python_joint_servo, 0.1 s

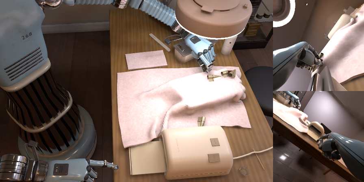R joints 29 54 -30 107 62 -33 -8, 565 -107 31, 15 14 -98, 70 68 21, 0, tips 34 119 86, 32 166 127, 6 62 69, -9 58 63, -21 58 56. L joints 29 73 -35 50 3 43 54, 621 520 62, 53 2 -85, -75 48 -45, 0, tips 19 -78 126, 18 -96 126, 7 -63 81, -9 -62 63, -21 -62 54. Torso joints 295. Camera 831 -202 813, -39 46 -80, 76 64 0
right.servo_j([0.510, 0.944, -0.525, 1.874, 1.091, -0.577, -0.134])
right.gripper.move(0.000)
right.move_thumb(0.034, 0.119, 0.086)
right.move_index(0.032, 0.166, 0.127)
right.move_middle(0.006, 0.062, 0.069)
right.move_ring(-0.009, 0.058, 0.063)
right.move_little(-0.021, 0.058, 0.056)
left.servo_j([0.502, 1.275, -0.619, 0.879, 0.061, 0.742, 0.951])
left.gripper.move(0.000)
left.move_thumb(0.019, -0.078, 0.126)
left.move_index(0.018, -0.096, 0.126)
left.move_middle(0.007, -0.063, 0.081)
left.move_ring(-0.009, -0.062, 0.063)
left.move_little(-0.021, -0.062, 0.054)
torso.move(0.295)

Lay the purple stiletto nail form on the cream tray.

right.move_thumb(0.035, 0.120, 0.085)
right.move_middle(0.006, 0.063, 0.069)
right.move_ring(-0.010, 0.059, 0.062)
right.move_little(-0.020, 0.058, 0.057)
left.servo_j([0.489, 1.296, -0.612, 0.905, 0.068, 0.733, 0.957])
left.move_thumb(0.017, -0.085, 0.122)
left.move_index(0.020, -0.086, 0.123)
left.move_middle(0.008, -0.063, 0.076)
left.move_ring(-0.010, -0.062, 0.060)
left.move_little(-0.021, -0.061, 0.052)
